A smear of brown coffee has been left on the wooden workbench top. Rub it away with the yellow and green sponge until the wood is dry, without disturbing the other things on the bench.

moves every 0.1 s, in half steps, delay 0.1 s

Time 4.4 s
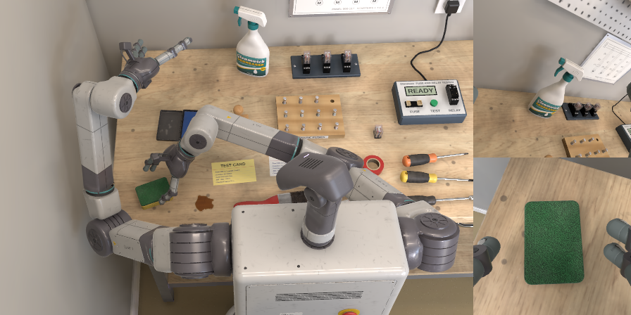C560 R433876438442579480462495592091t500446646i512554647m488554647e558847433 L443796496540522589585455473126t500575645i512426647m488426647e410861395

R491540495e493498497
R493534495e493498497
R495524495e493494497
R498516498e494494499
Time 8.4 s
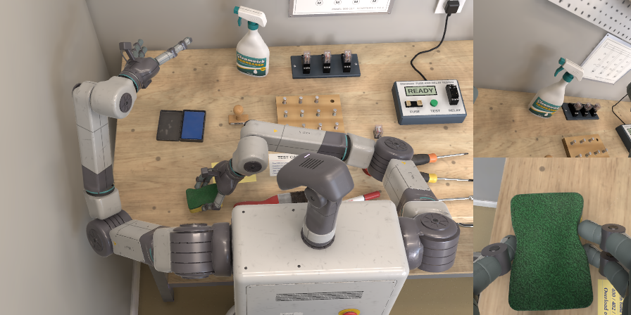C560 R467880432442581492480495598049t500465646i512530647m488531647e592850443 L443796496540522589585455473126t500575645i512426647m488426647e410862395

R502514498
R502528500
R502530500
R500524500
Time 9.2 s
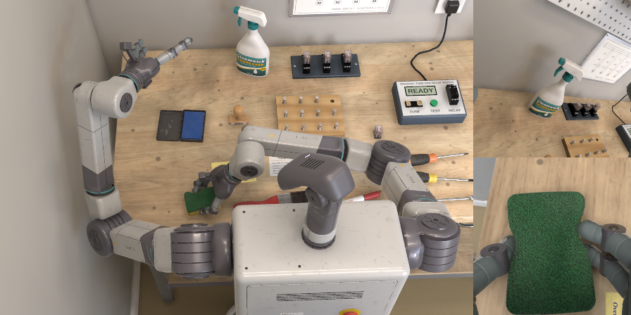C560 R463886431442581492480495598049t500465646i512530647m488531647e590852441 L443796496540522589585455473126t500575645i512426647m488426647e410862395

R501500482
R529500492
R545500506
R543500516
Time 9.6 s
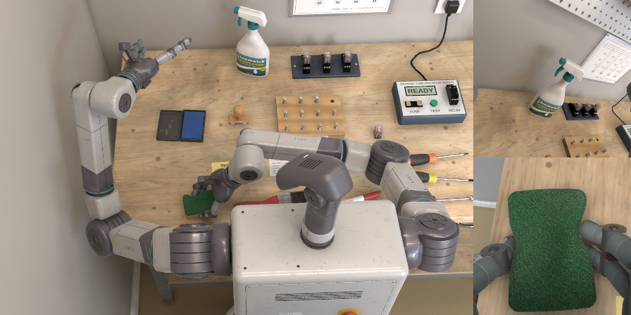C560 R466886430442581492480495598049t500465646i512530647m488531647e593852442 L443796496540522589585455473126t500575645i512426647m488426647e410862395

R521500521
R497500519
R473500510
R458500502
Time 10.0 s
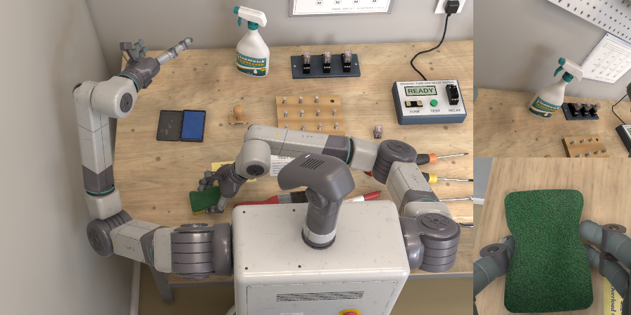C560 R467886433442581492480495598049t500464646i512530647m488531647e593852442 L444795496540522589585455473126t500575645i512426647m488426647e410862395

R456498488e452502493
R463498479e458504492
R484498476e479504495
R507500477
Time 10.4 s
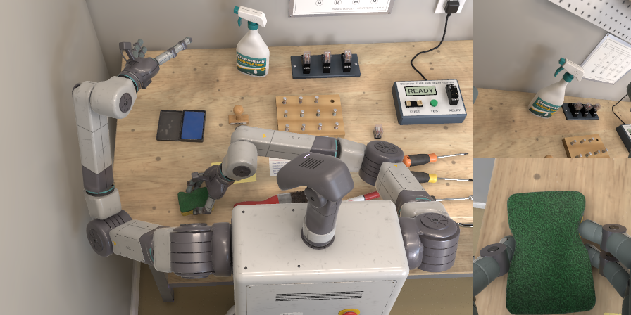C560 R459886431442581492480495598049t500464645i512530647m488531647e586852441 L443796496540522589585455473126t500575645i512426647m488426647e410862395

R530500486
R546500496
R549500507
R543500516
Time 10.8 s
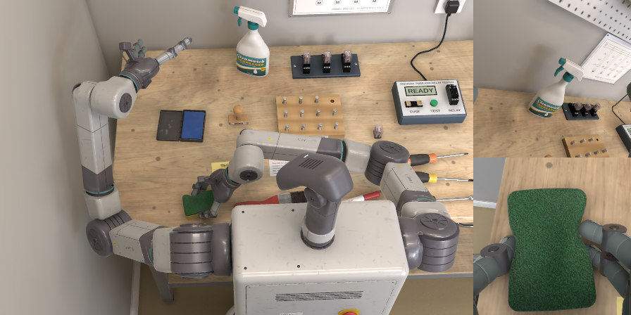C560 R466886430442581492480495598049t500465646i512531647m488532647e593853441 L443796496540522589585455473126t500575645i512426647m488426647e409862395

R521500521
R499500520
R473498512
R458498502
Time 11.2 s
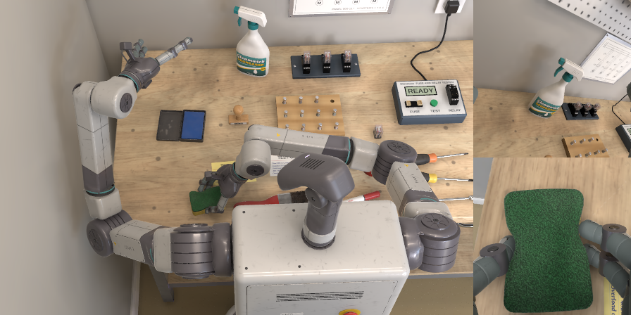C560 R467886433442581492480495598049t500464646i512530647m488531647e593852442 L443795496540522589585455473126t500575645i512426647m488426647e410862395

R456498488
R463498479
R477498483
hold
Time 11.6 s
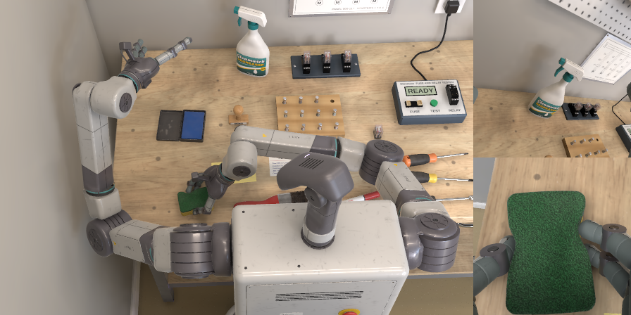C560 R459886431442581492480495598049t500464646i512530647m488531647e585851441 L443796496540522589585455473126t500575645i512426647m488426647e410862395

hold
hold
R498486498
R492468499
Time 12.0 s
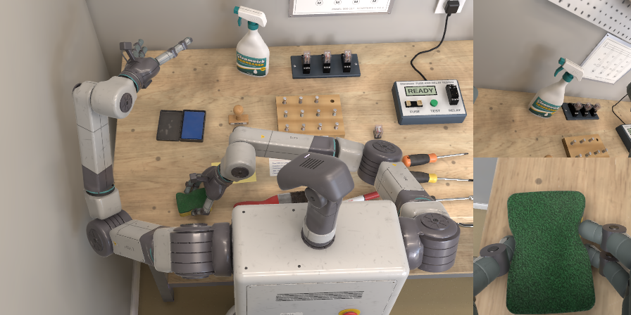C560 R458885431442581492480495598049t500464646i512530647m488531647e585851442 L443796496540522589585455473126t500575645i512426647m488426647e410862395

R480450503500496502500e474484502
R467440507500490502500e460480500
R445448512500486502500
R427462514500486502500
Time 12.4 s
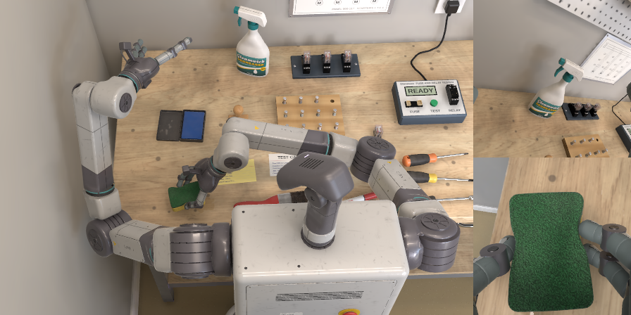C560 R451875433442581489474495596049t500464646i512530647m488531647e577846442 L443795496540522589585455473126t500575645i512426647m488426647e410861395

R418488518501486504500
R420512517499486504500
R435532513499488504500
R457540508501490504500
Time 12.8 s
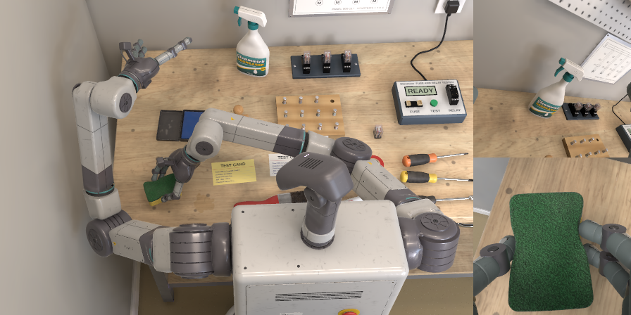C560 R434877437442580482464496593049t500464646i512530647m488531647e561843437 L443796496540522589585455473126t500575645i512426647m488426647e410861395

R476540503
R488532502
R496520501
R500512498
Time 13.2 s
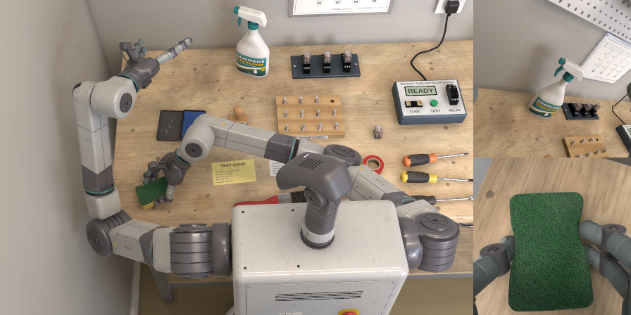C560 R430884438442579481462495592049t500464646i512530647m488531647e557845434 L443796496540522589585455473126t500575645i512426647m488426647e410861395

R502504498
hold
hold
Rt500502500i500500499m500499500
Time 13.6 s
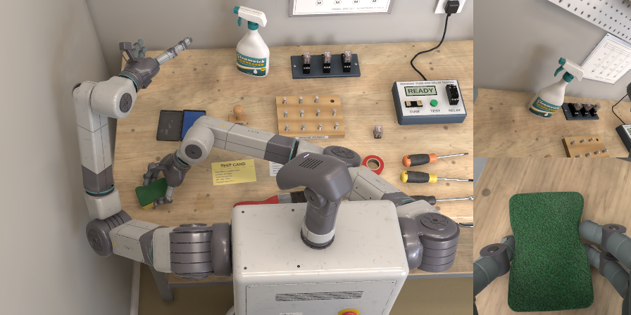C560 R430885438442579481462495593049t500464646i512530647m488531647e557846433 L443796496540522589585455473126t500575645i512426647m488426647e410861395

Rt500494500i500509500m500508500
Rt500485500i500519500m500518500
Rt500483500i500521500m500520499
Rt500485500i500517500m500516499
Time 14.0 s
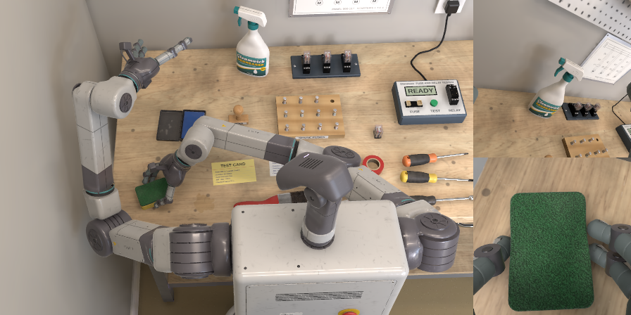C560 R430885438442579481462495593075t500452646i512545647m488545648e557846433 L443796496540522589585455473126t500575645i512426647m488426647e410861395

Rt500493499i500509499
Rt500498500
hold
hold
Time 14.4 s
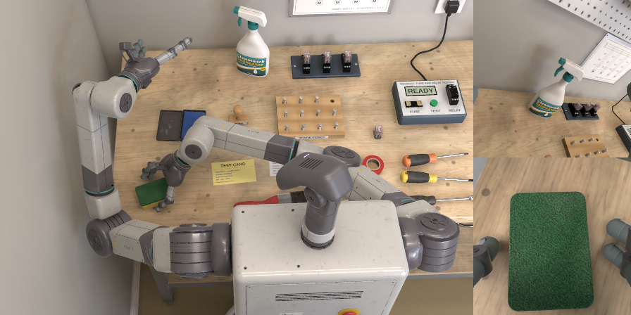C560 R430885438442579481462495593091t500446646i512554646m488553647e557846433 L443796496540522589585455473126t500575645i512426647m488426647e410861395

hold
R504490499
R508476499i500499500
R512458502
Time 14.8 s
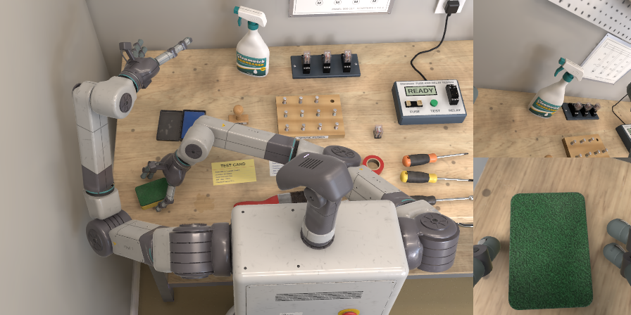C560 R430883438442579481462495592091t500446646i512554646m488553647e557845434 L443796496540522589585455473126t500575645i512426647m488426647e410861395

R517442504
R521428505
R525416505
R527418506
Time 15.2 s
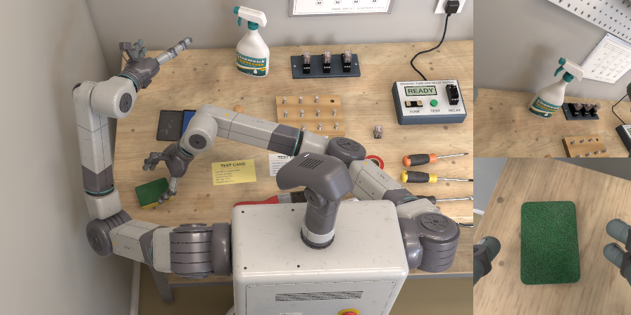C560 R434870439442579481462494593090t500446646i512553646m488553647e560840438 L443796496540522589585455473126t500575645i512426647m488426647e410861395

R525424507
R521442503
R514456502
R510476501
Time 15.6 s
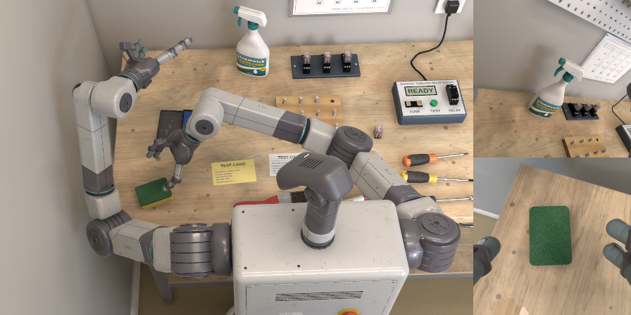C560 R438857441442579481463495593090t500446646i512553646m488553647e563834442 L443796496540522589585455473126t500575645i512426647m488426647e410861395

hold
hold
R502496498
hold
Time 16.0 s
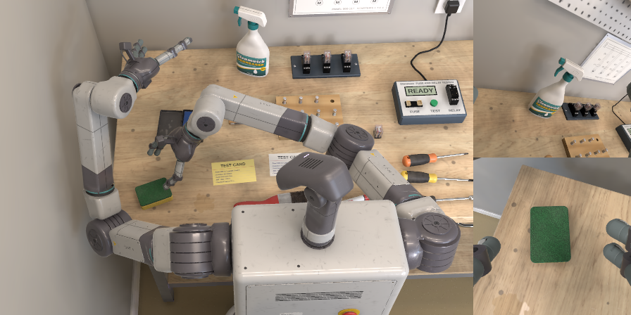C560 R439856441442579481462495593090t500446646i512553646m488553647e563834442 L443796496540522589585455473126t500575645i512426647m488426647e410861395

hold
hold
hold
hold
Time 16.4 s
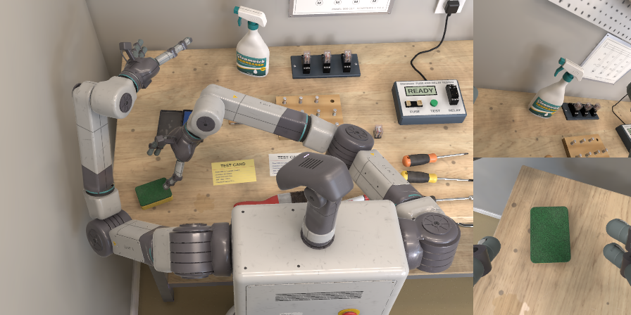C560 R439856441442579481462495593090t500446646i512553646m488553647e563834442 L443796496540522589585455473126t500575645i512426647m488426647e410861395

hold
hold
hold
hold
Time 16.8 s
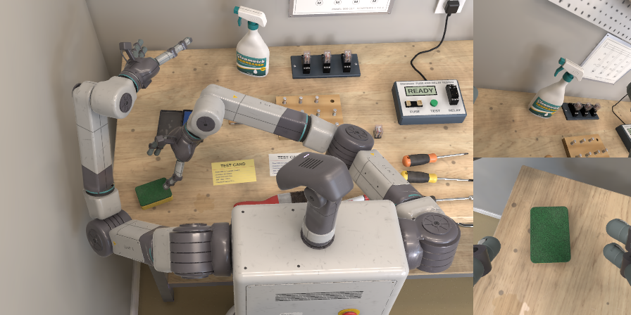C560 R439856441442579481462495593090t500446646i512553646m488553647e563834442 L443796496540522589585455473126t500575645i512426647m488426647e410861395

hold
hold
hold
hold
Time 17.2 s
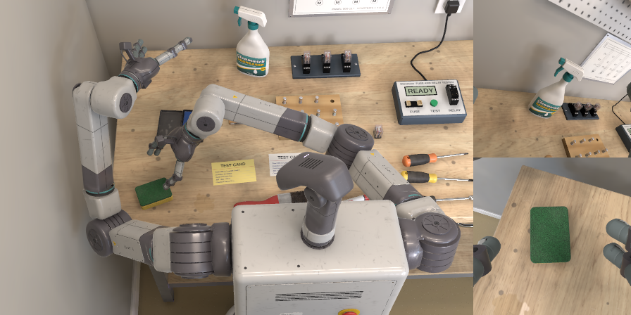C560 R439856441442579481462495593090t500446646i512553646m488553647e563834442 L443796496540522589585455473126t500575645i512426647m488426647e410861395

hold
hold
hold
hold
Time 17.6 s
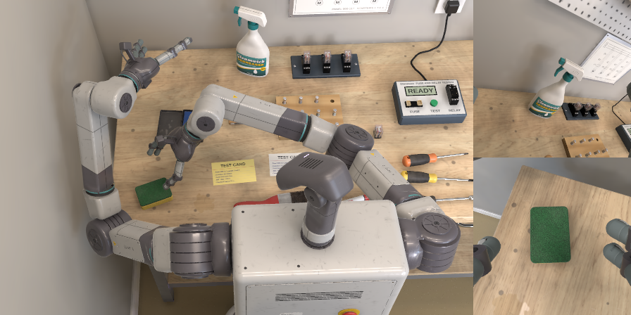C560 R439856441442579481462495593090t500446646i512553646m488553647e563834442 L443796496540522589585455473126t500575645i512426647m488426647e410861395

done
